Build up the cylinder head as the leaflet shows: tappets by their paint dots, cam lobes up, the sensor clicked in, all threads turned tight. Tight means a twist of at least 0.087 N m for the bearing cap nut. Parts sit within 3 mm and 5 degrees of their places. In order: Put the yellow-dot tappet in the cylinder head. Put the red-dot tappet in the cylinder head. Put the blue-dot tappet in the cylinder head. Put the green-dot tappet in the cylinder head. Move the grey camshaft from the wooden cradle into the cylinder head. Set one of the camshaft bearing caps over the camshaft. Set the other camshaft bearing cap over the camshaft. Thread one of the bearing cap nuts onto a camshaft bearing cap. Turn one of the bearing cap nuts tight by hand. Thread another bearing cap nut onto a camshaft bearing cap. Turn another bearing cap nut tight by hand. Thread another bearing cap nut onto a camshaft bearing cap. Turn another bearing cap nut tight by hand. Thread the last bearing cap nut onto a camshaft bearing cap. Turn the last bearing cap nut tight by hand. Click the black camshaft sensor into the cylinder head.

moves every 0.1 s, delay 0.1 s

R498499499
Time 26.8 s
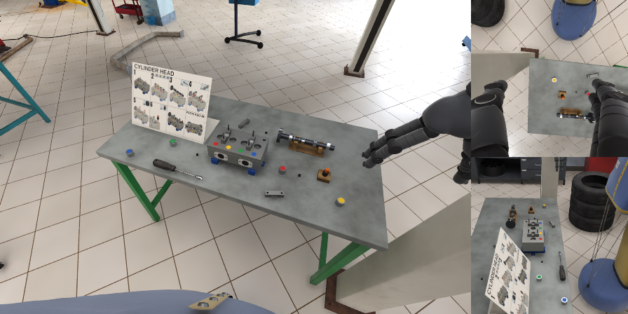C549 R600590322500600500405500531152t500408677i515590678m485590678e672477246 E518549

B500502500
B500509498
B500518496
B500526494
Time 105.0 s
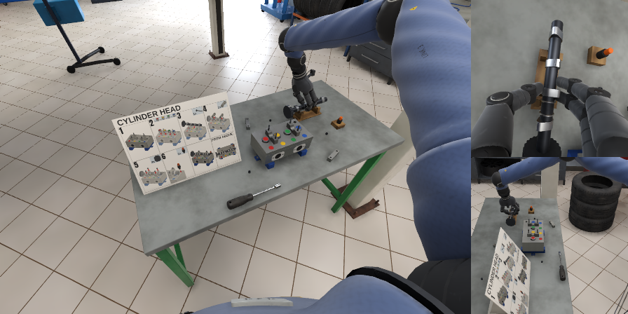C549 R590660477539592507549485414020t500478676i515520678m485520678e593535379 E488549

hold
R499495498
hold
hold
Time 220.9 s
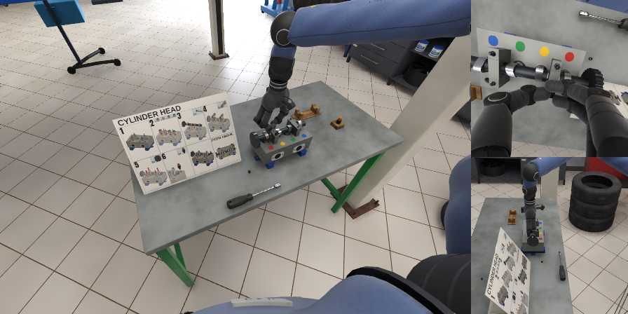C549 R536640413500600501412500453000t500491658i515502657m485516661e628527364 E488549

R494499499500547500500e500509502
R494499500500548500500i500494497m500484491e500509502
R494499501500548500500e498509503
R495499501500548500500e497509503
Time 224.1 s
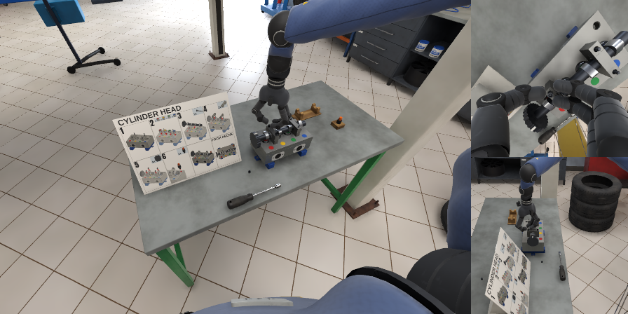C549 R535641417500600500594500467011t500483658i515515659m485517660e619511364 E488549

R496498499500467500500e495495501
R499498499500486500500e499499500
hold
hold
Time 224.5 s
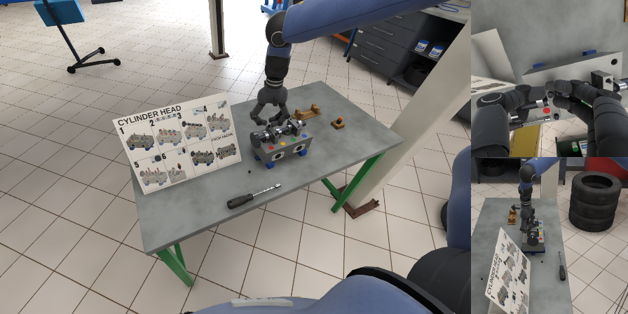C549 R534641417500600500599500514011t500483658i515515659m485517660e617507364 E488549

hold
R500499499501521500500t500506500i500496500m500495500
R501499499500542500500
R502500498500538500500e506511501
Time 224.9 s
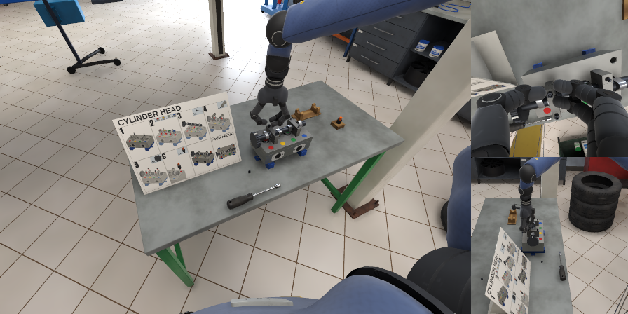C549 R534641417500600500600500503009t500484658i515515660m485516660e618508364 E488549

R501499498500520500500t500504500i500496500m500501499
R499498499500508500500i500496501m500502500
R499498499500506500500t500498500i500496501
R501499498500518500500t500502498i500499499m500496499
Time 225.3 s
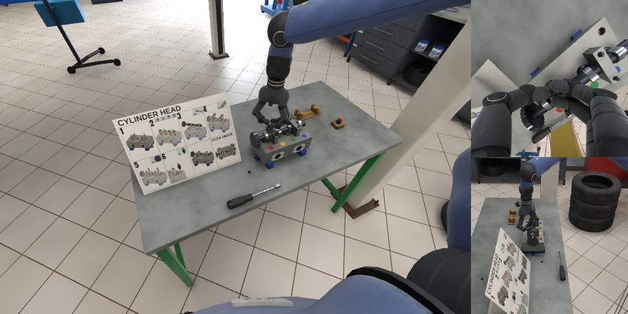C549 R535641417500600500594500466001t500489659i515510660m485515660e619511364 E488549

R502499498500536500500t500508495i500495496m500490496
R503499497500547499500t500514492i500491494m500486494e507512500
R503499497500550499500t500514491i500491495m500486493
R502499496500549500500e506512500
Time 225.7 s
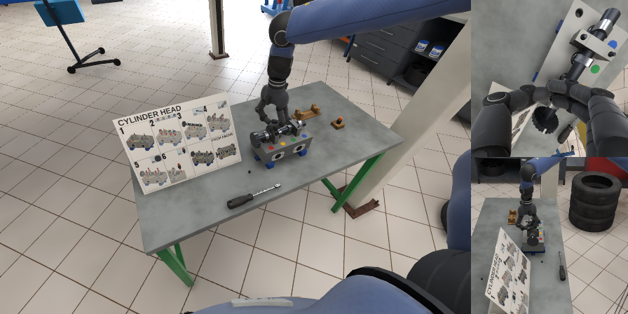C549 R536641417500600500569500428000t500490658i515505657m485515661e622514364 E488549

R502499495500548500500t500514491m500484492e508511499
R501499494500548500500e506512500
R501499494500548500500i500495498e505512500
R500499494500547500500e505512500
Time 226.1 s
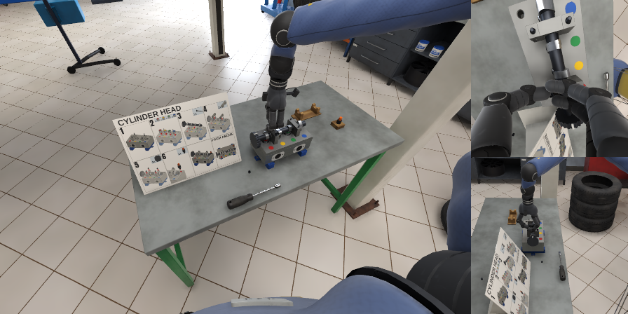C549 R537641416500600500503500400000t500490659i515502656m485515661e625518363 E488549

R499499494500547500500e503512501
R498499494499548500500e503511501
R497499495499547500500e501510502
R497500495500543500500e500504501
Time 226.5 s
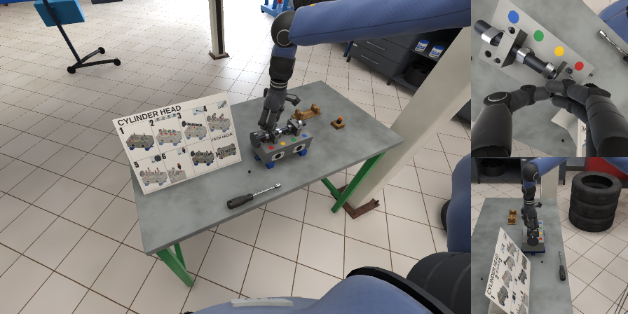C549 R537641414500600500437500422000t500490659i515502657m485515661e627522363 E488549

R497500496500533500500t500515490i500495497m500483491e496495501
R497499497500523500500e496495501
R498499497500516500500
R498499498500511500500
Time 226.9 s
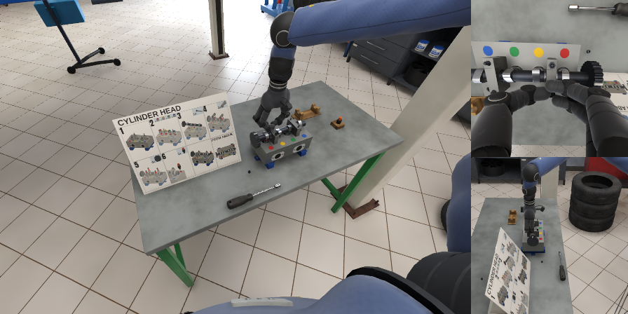C549 R536641413500600500407500463000t500490659i515502657m485515661e626521363 E488549

hold
hold
hold
R498500498500507500500
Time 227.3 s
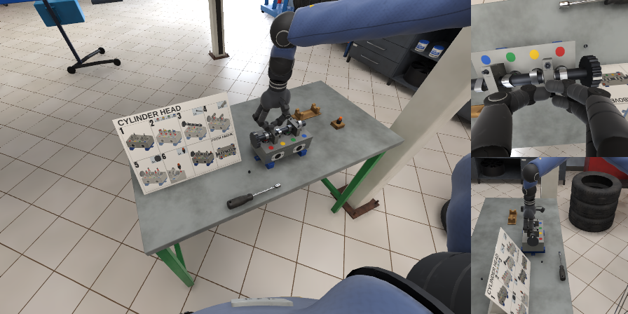C549 R536641413500600500404500473000t500491659i515502657m485515661e626522363 E488549

R497500498500514500500
R497499498500517500500e497503502
R497499498500517500500
R497499498500517500500
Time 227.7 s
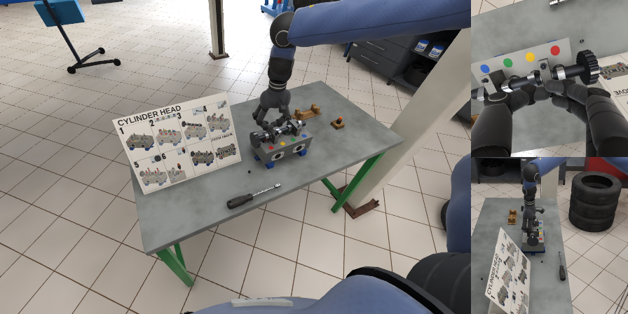C549 R535641413499600500401500489000t500491659i515502657m485515661e626522364 E488549

R497499498500515500500
R498500498500509499500
R498499498500503499500
hold
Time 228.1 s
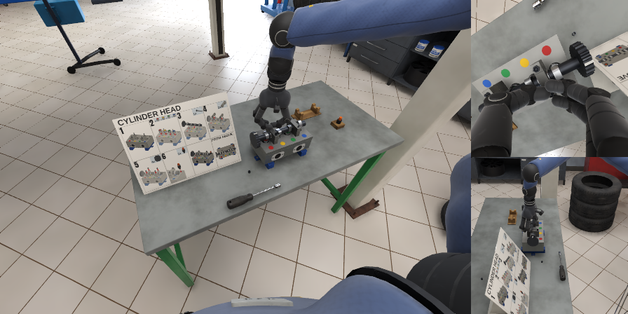C549 R535641413500600501401500510000t500491659i515502657m485515661e626523364 E488549

hold
R498500498500507500500
R497500498500514500500e500503501
R497499499500517500500e497495501
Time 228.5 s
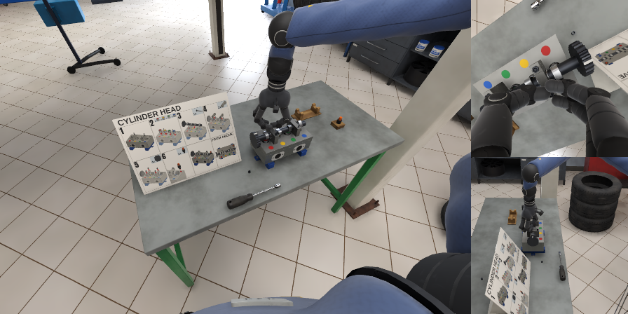C549 R535641413500600500401500515000t500491659i515502657m485515661e626523364 E488549

R497499499500517500500e494490501
R497500499500517500500
R497499499500515500500e499502501
R498499499500509500500
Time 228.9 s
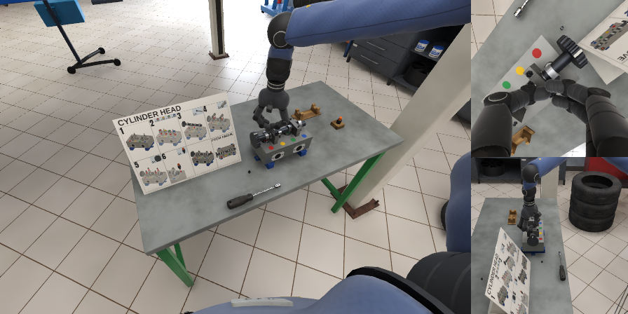C549 R534641413500600501408500540000t500491659i515502657m485515661e625521364 E488549

R498499499500503500500
hold
hold
R498499499500507500500
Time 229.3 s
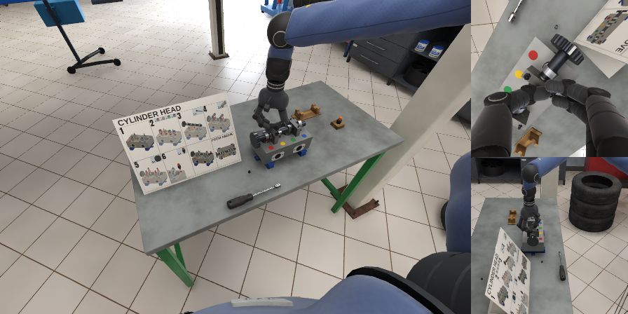C549 R534641413500600500412500548000t500491659i515502657m485515661e625521364 E488549

R497499499500514500500
R497499499500516500500e500504501
R497499499500517500500
R497499500500517500500
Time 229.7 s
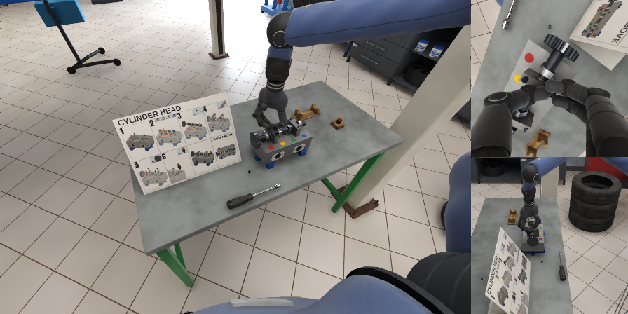C549 R534641413500600500421500561000t500491659i515502657m485515661e625522364 E488549

R497499500500516500500
R498499499500510500500
hold
Rm500482490
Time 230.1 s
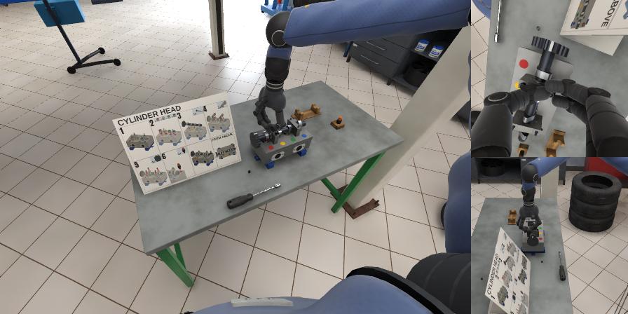C549 R533641413500600500436500577000t500491659i515502657m485515661e625523365 E488549

hold
hold
R498499500500506500500e499501501
R498499500500514500500
R497499500500517500500
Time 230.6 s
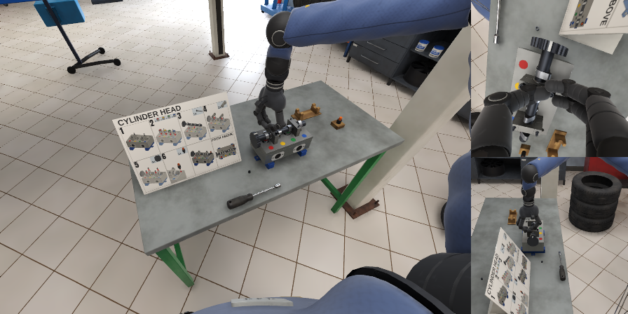C549 R533641413500600500437500578000t500491659i515502657m485515661e625523365 E488549

R498499500500517500500
R498499500500517500500e499503501
R498499500500516500500e498495500
R498499500500510500500
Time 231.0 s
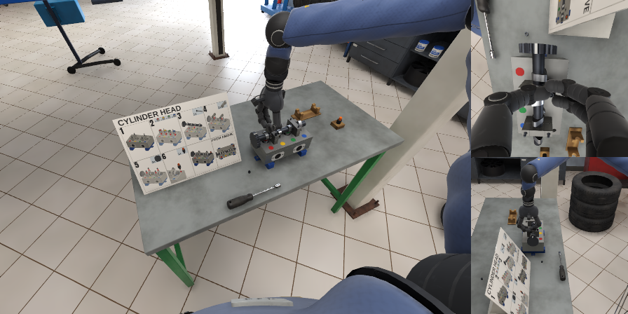C549 R533641413500600500461500592000t500491659i515502657m485515661e624524365 E488549

hold
hold
R499499500500506500500
R498499500500514500500
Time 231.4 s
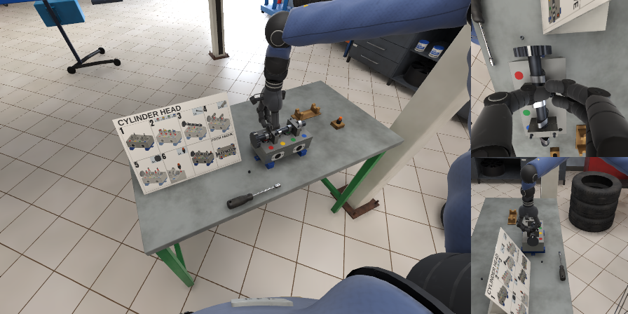C549 R533641414500600500470500595000t500491659i515502657m485515661e624522365 E488549

R498499501500517500500
R498499501500517500500e500503501
R499499501500517500500
R499499501500515500500
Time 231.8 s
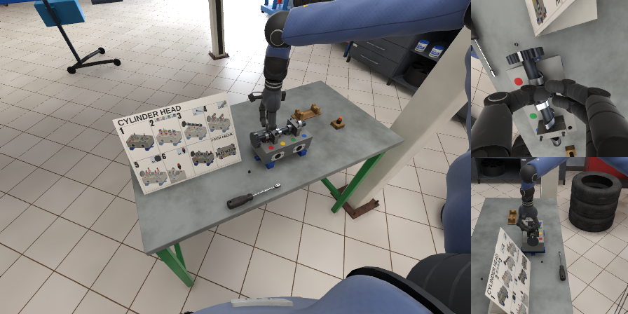C549 R532641414500600500492500600000t500491659i515502657m485515661e624524366 E488549

R499499500500510500500
hold
hold
R499499499501499500500t500511493i500496497m500486492
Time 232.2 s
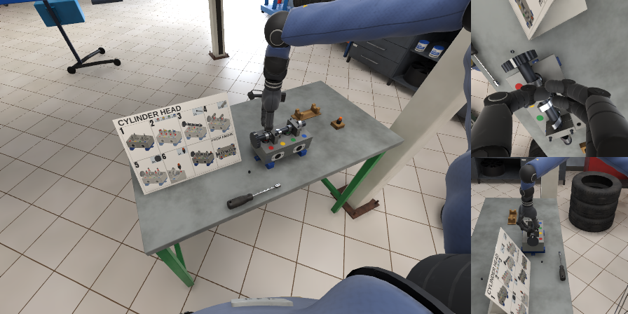C549 R532641414500600500508500600000t500491659i515502657m485515661e624525366 E488549

R499499499501494500500t500504498i500499499m500495498
R500499498500478500500t500499500i500501500m500501500e500497499
R500499497500461500500t500498500i500502500m500502500
R501499496500453500500t500496500i500503500m500504500e500492498
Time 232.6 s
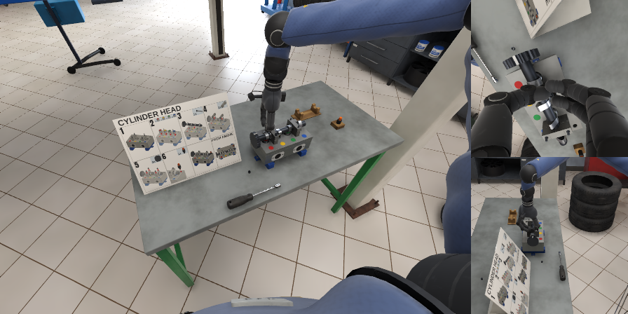C549 R532641414500600500493500600000t500490659i515502657m485515661e624523366 E488549

R502499495500451500500t500493500i500510501m500507500e500492498
R503498496500450500500i500511502m500503499e501493498
R503498497500451500500t500496499m500498499e501494498
R503499498500451500500i500505501
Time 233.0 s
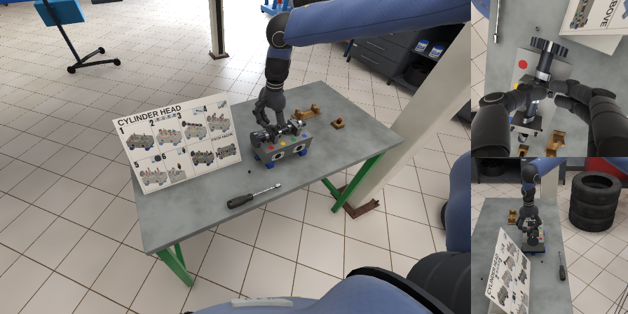C549 R534641413500600500429500571009t500484659i515510658m485520661e624520364 E488549

R502499498500451500500i500503501e498494499
R503498499500452500500
R503498500501452500500e498491498
R503498500501451500500
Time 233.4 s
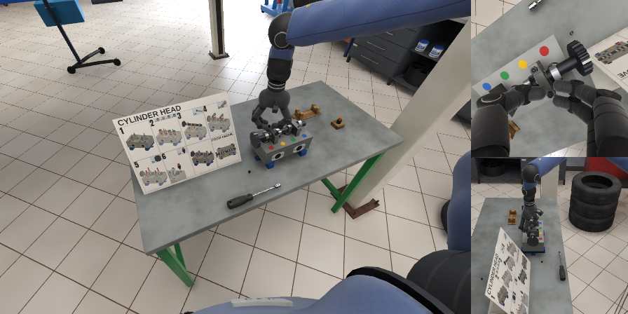C549 R535641413500600500400500506011t500483658i515515660m485517660e624516363 E488549

R502497500500451500500
R501499500500460500500e497494500
R500499500500479500500
hold
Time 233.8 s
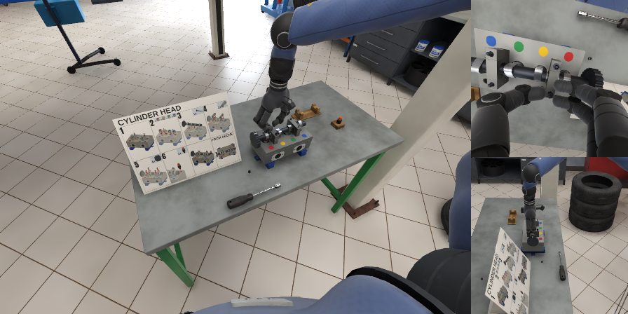C549 R536641413499600500419499441011t500482658i515516660m485516660e623512363 E488549

hold
R499498499t500503500i500497500m500496499
R499498500t500505500i500495500m500495499
R499498500501502499500m500495500
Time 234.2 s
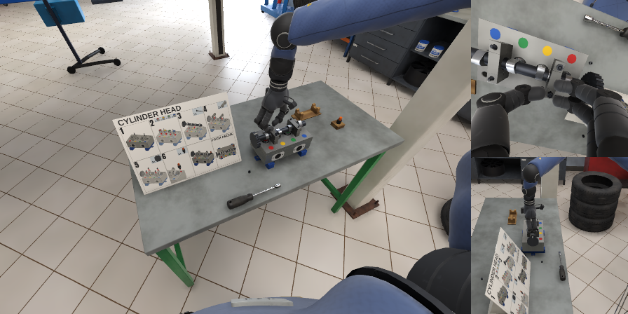C549 R536641413499600500422499437011t500483658i515516660m485516660e623511363 E488549

R499499499501504499500t500504500i500495500m500500501
R500499499500505500500t500503500i500495500m500500499
R500499498500505500500t500503500m500500499
R499498498500510500500t500504500i500497500m500500499
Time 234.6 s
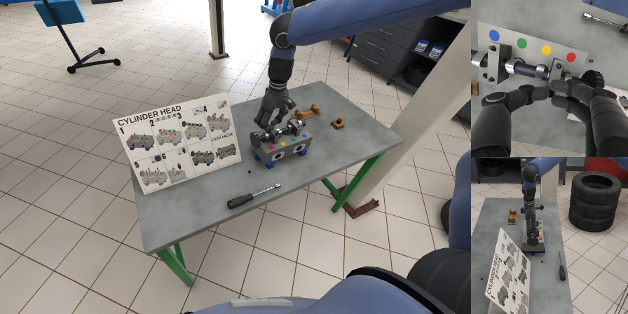C549 R536641414500600500419500441001t500488658i515509660m485514661e622512363 E488549

R498498498500516500500t500501498i500499499m500496498
R498498498500518500500t500506495i500496497m500492496
R498498498500517500500t500510491i500492494m500487493
R498498498500511500500t500512492i500491495m500486493e499502501
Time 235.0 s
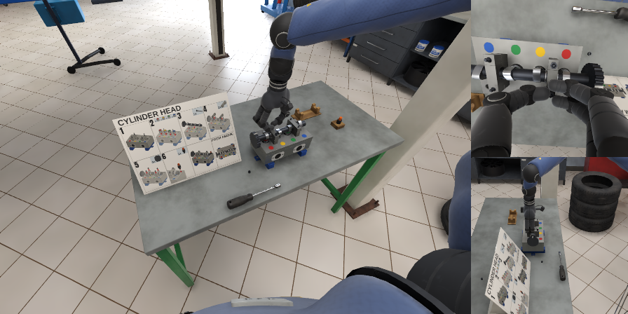C549 R536641413500600500409500458000t500490658i515506659m485515660e623513363 E488549

Rm500485493
Rt500513492
Ri500495497m500484492
hold
Ri500494497
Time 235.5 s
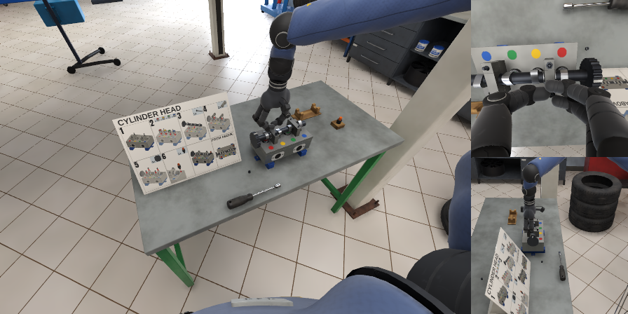C549 R536641413500600500406500467000t500490658i515502657m485515661e623513363 E488549

R499499499500501500500
R498499498500507500500
R498499498500513500500
R498499498500516500500
R497499498500516499500
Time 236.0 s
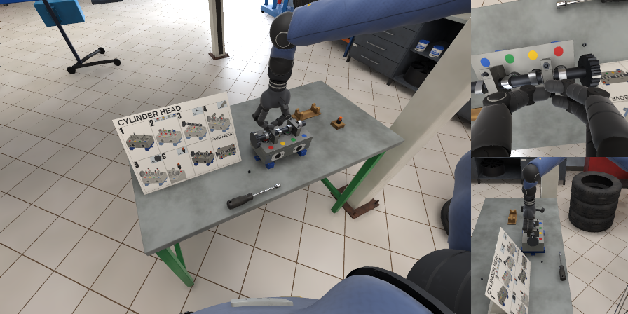C549 R536641413500600500402500479000t500490658i515501657m485515661e623514363 E488549

R498499498500510499500
hold
hold
R498499499500505500500
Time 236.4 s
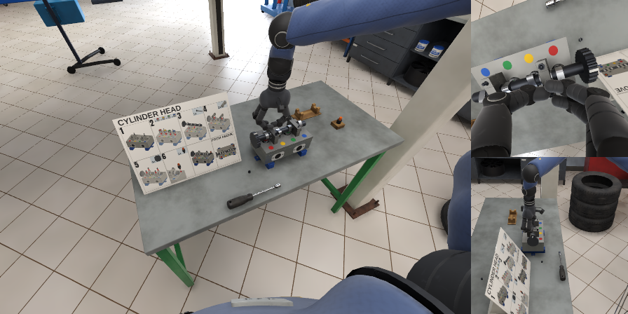C549 R535641413500600500400500491000t500490658i515501657m485515661e623515363 E488549

R498499499500510500500
R498499499501512500500e499502501
R498499499501512500500
R498499499500508500500
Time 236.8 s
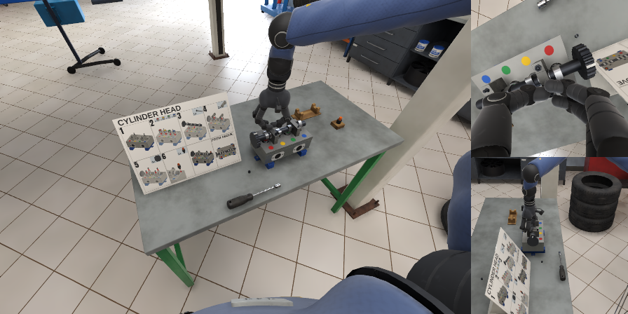C549 R535641413500600501400500505000t500490658i515501657m485515661e623516364 E488549

hold
Rt500514491m500483491
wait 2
R498499499500504500500
R498499499500507500500
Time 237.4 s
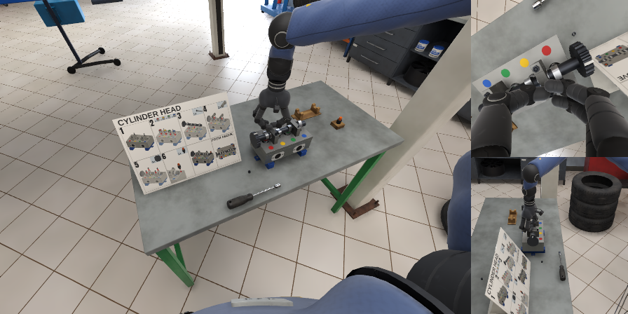C549 R535641413500600500400500510000t500490658i515501657m485515661e623516364 E488549

R498499499500507500500
Rt500511493i500496497m500487493
Rt500504498i500499499m500495498
R499499499500499500500t500499500i500501500m500501500
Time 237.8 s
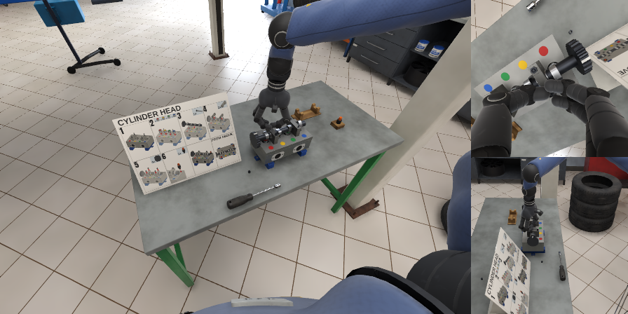C549 R535641413500600500402500518000t500490659i515501657m485515661e624517364 E488549

R499499499500498500500t500498500i500502500m500502500
R499499499500498499500t500496500i500503500m500504500
Rt500492500i500513501m500508500
R500498498500499500500i500513502m500504499
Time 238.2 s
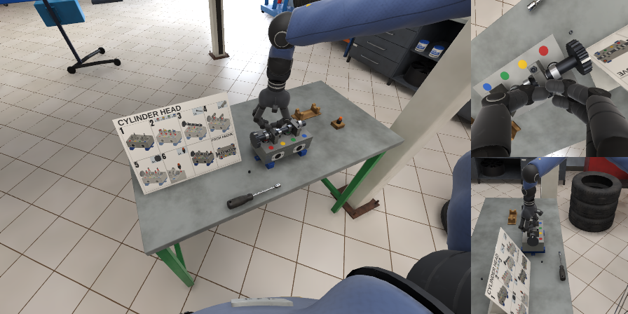C549 R535641413500600500401500516000t500488659i515503657m485516661e623516364 E488549

R500498498i500511502m500500499
Ri500506502
R499498499t500497500i500506501m500500499
R497493502t500496500i500506501m500502500
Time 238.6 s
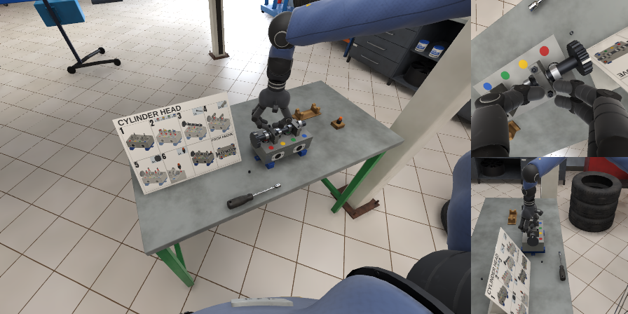C549 R535641413500600500401500515014t500481659i515516659m485519661e624516364 E488549

R494488508501499500500m500503500
R487489521501496500500m500502500e482494508
R479493535500491500500e467495516
R472496546500486499500e456498521
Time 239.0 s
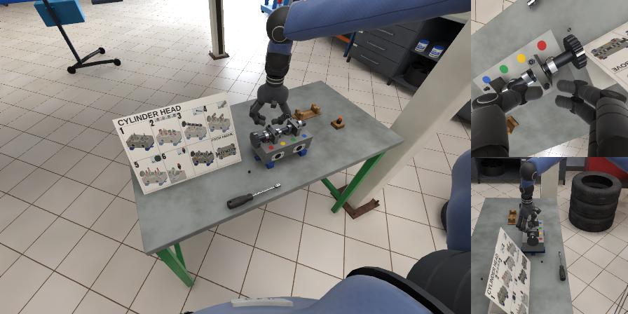C549 R533638416500600501401500513021t500477659i515521660m485521660e620514365 E488549

R469498551500482499500e450501522
R467500552501479500500e446502521
R466501549501478500500e444503519
R462504544502476500500e440506518
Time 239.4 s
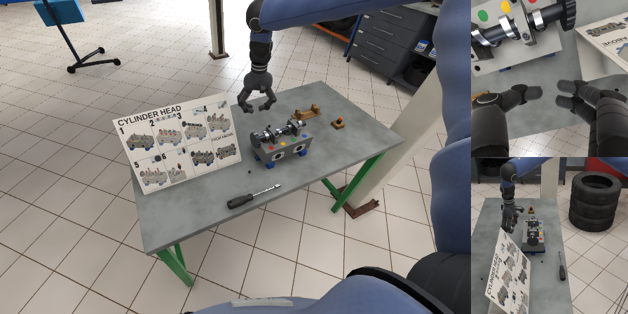C549 R520637438500600499401500487022t500477659i515521660m485521660e599513373 E488549

R457509537502475500500
R451515527502474500500e443523516
R448519517502474500500e447528514
R448525505501475500500e449525510
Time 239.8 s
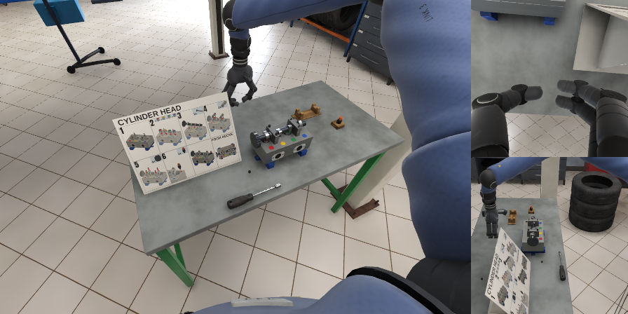C549 R502641455500600499412500452022t500477659i515521660m485521660e574517380 E488549

R447526496501475500500e450520506
R448527489502475500500
R448529484501476500500e461529504
R448530483501478501500
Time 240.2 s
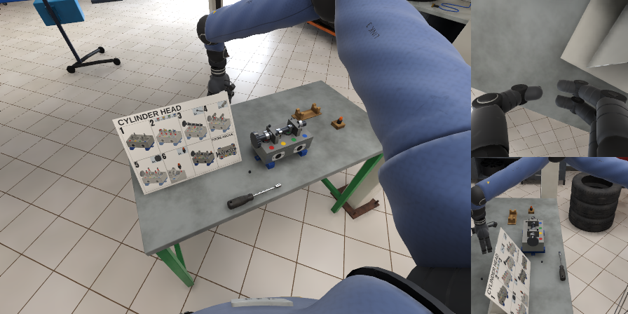C549 R480653455501600500436500423022t500477659i515521660m485521660e553525383 E488549

R449531482501480501500
R451530483501483500500
R457526485501487500500
R470522488
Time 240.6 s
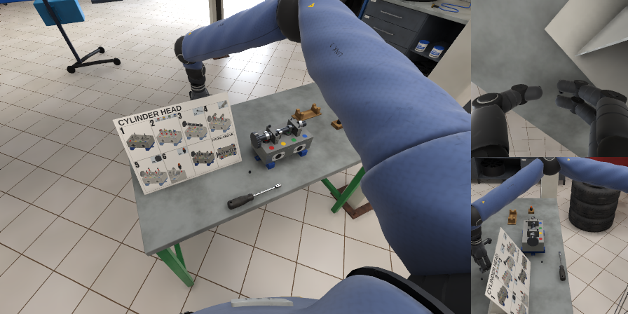C549 R458666448500600500461500408022t500477659i515521660m485521660e536536383 E488549

R485516493501498501500
R496508498
R499502499
R499498499500500500500
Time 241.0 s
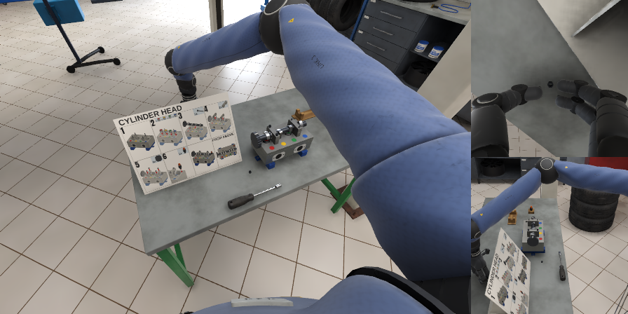C549 R450674445500600500467500406022t500477659i515521660m485522660e530541382 E488549

hold
hold
hold
hold
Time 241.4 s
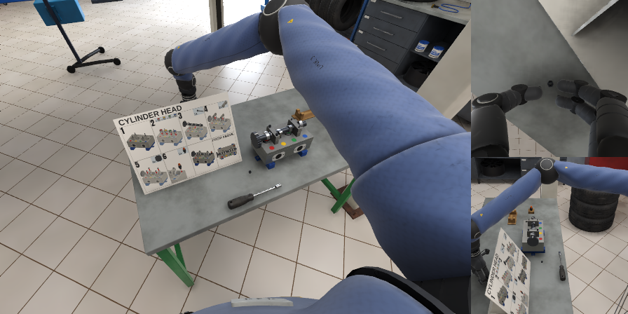C549 R450674445500600500467500405022t500477659i515521660m485522660e529541382 E488549

hold
R499503497500490500500t500501500i500499500
R498507496500481500500t500503499i500498499m500498499e496509500
R498508496500481500500t500502500i500498500m500498500e496513500
R498507498500486500500t500503499i500498499m500498499
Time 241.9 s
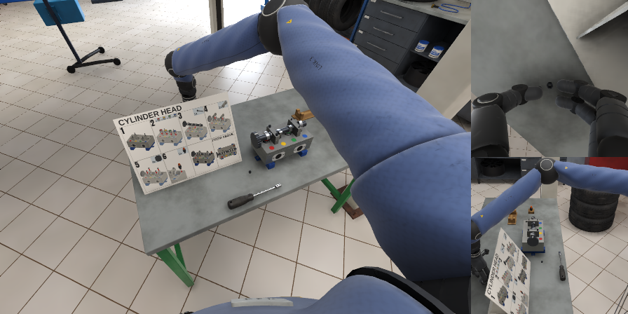C549 R450676445500600500481500402021t500478658i515521660m485521660e529542382 E488549

R499505498500492500500t500505498i500496498m500496498
R499503498t500507497i500494498m500495498
Rt500499500i500499500m500499500
Rt500496502i500502501m500502501
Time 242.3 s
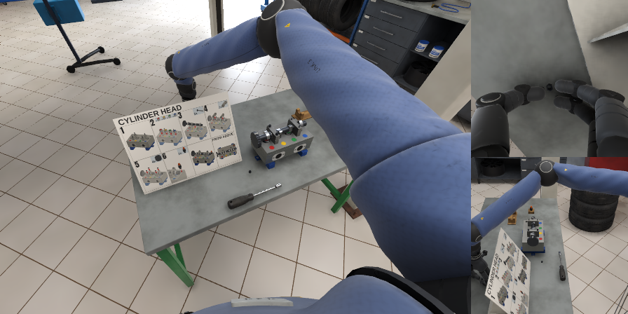C549 R450678444500600500494500400012t500483656i515517659m485517658e528543382 E488549

Ri500503502m500503502
Ri500503501
Ri500502501
Ri500502501
hold
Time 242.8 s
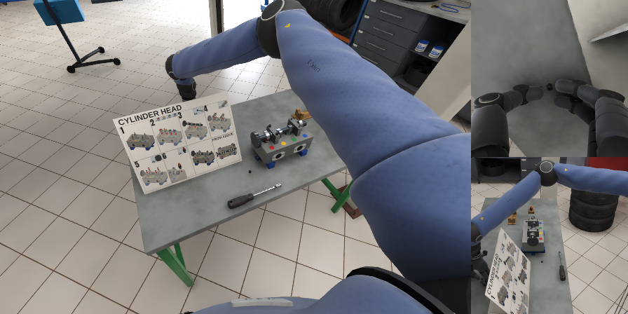C549 R450678444500600500494500400017t500479658i515519660m485519660e528544382 E488549

Rt500500501
Rt500504501i500497501m500496501
R499498498501497500500t500505500i500496500
R499497498501495500500i500495500m500495500e499506500
R500497499500496500500t500504500i500495500m500494500
Rt500503500i500495500m500494499
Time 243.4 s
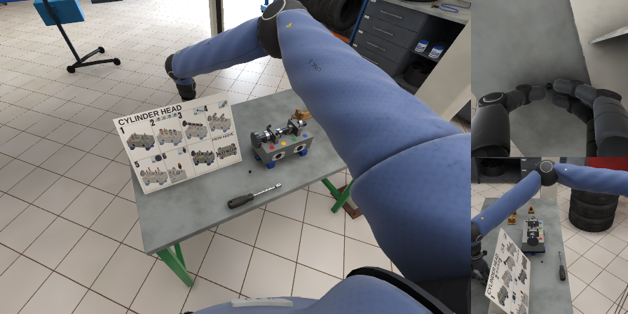C549 R449678444500600500499500400008t500484658i515515660m485515660e529544382 E488549

Rt500503500i500495500m500495500
Rt500504500i500495500m500495500
Rt500499500i500499500m500500499
Rt500501498i500498498m500500499
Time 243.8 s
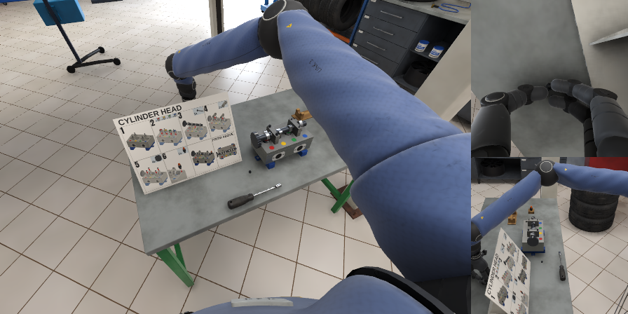C549 R450678444500600500499500400001t500486659i515511661m485509660e529544382 E488549

Rt500503497i500497497m500499498
Rt500504497m500498499
R500497499i500496498
R501491499t500504498i500495498m500498500
